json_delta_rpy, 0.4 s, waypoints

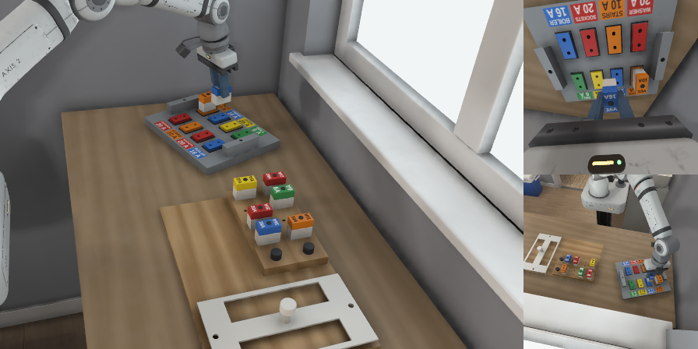R 682 420 120, 16 6 -99, -34 94 0, 23. Camera 309 -837 776, 31 76 -57, 94 -32 7

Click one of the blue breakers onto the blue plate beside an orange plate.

{"arm": {"position": {"x": 2.3, "y": 19.4, "z": -25.6}, "rotation": {"roll": 0.0, "pitch": -0.1, "yaw": 1.0}, "grip": 0.00}}
